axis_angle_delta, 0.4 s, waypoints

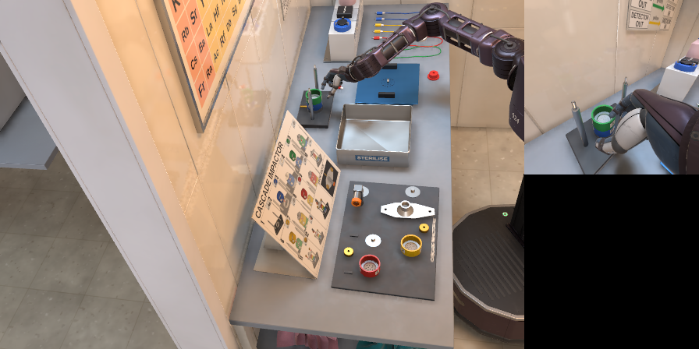R 508 -524 870, 62 -1 -78, -2 -100 0, 25, tips 13 13 105, 13 65 106, 6 36 62, -9 34 56, -18 33 50. Base. Camera 1004 934 2142, -10 -68 -73, -94 30 -15

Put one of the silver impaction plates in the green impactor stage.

position: 0.5 10.4 0.4; rotation: -0.02 0.27 0.96 12.9; gripper: 1.0; thumb: 0.0 1.2 -0.2; index: 0.1 -1.6 -0.3; middle: 0.0 0.0 -0.1; ring: 0.0 0.0 -0.1; little: 0.0 0.0 -0.1
base: 0.0 0.0 0.0
